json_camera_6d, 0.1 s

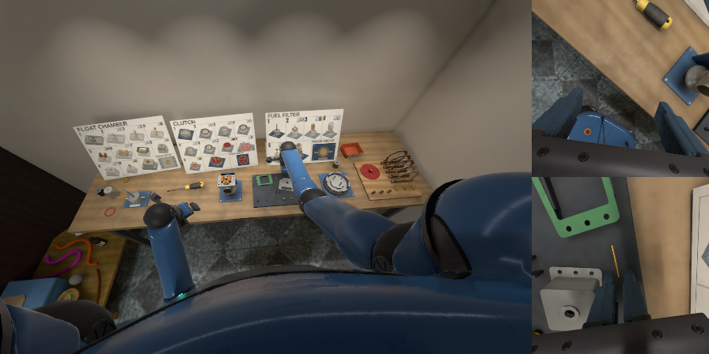R 102 -7 1003, 0 54 84, -6 -84 54, 13. L -325 156 719, -11 20 97, 80 -56 21, 94. Base. Camera 864, 0 -54 -84
{"right": {"position": [0.102, -0.007, 1.003], "rotation": [-0.998, 0.049, -0.034, -0.060, -0.841, 0.537], "gripper": 0.013}, "left": {"position": [-0.325, 0.156, 0.719], "rotation": [-0.585, -0.805, 0.100, 0.803, -0.558, 0.209], "gripper": 0.094}, "base": [0.000, 0.000, 0.000]}

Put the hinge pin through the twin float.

{"right": {"position": [0.102, -0.007, 1.003], "rotation": [-0.998, 0.049, -0.034, -0.060, -0.841, 0.537], "gripper": 0.000}, "left": {"position": [-0.325, 0.156, 0.720], "rotation": [-0.585, -0.805, 0.099, 0.803, -0.558, 0.210], "gripper": 0.094}, "base": [0.000, 0.000, -0.001]}
